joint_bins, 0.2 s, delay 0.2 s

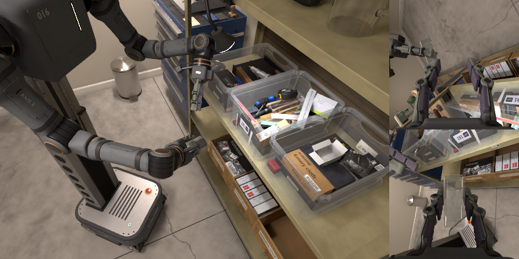R joints 14 -6 84 49 -90 148, 512 7 235, 6 81 -58, 63 -48 -61, 33. L joints 6 21 106 62 -96 21, 468 152 278, 11 -66 -75, -5 75 -66, 52. Torso joints 909. Camera 713 -482 907, -25 62 -75, 93 36 -1

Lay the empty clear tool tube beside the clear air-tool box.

128 128 128 128 128 128 0 129 112 122 114 134 129 124 128
